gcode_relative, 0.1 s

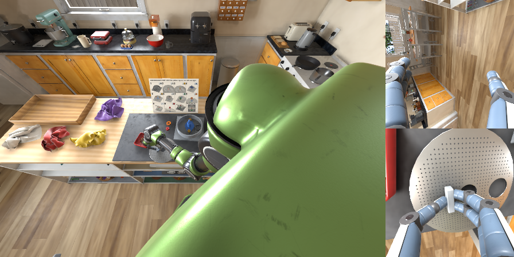R 537 -235 36, -16 -13 -98, -75 -63 21, 6, tips 0 -11 144, 12 13 146, -12 12 146. L 408 408 266, 71 41 -57, -49 -28 -82, 126, tips 0 75 145, 12 -74 147, -12 -74 147. Base. Head -54 56. Camera 75 -57 922, 33 -45 -83, -81 -59 0

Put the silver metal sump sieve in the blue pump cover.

T1 G91 G1 X-0.4 Y-3.1 Z17.2 A0.0 B0.1 C-0.5 S0.0
